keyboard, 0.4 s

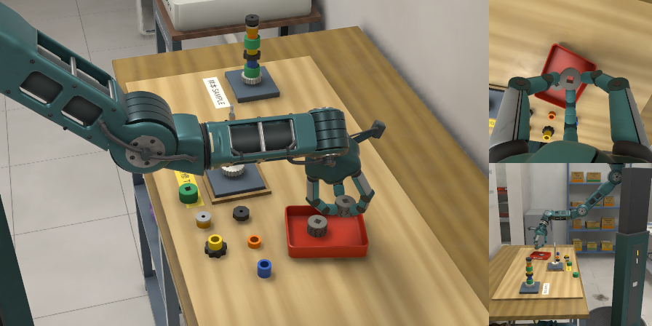R 165 860 983, 20 97 11, -4 12 -99, 30, tips 0 -28 152, 24 14 152, -13 7 152. Base. Camera 962, 0 62 79, 100 0 0

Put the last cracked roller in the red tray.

> f9 x15
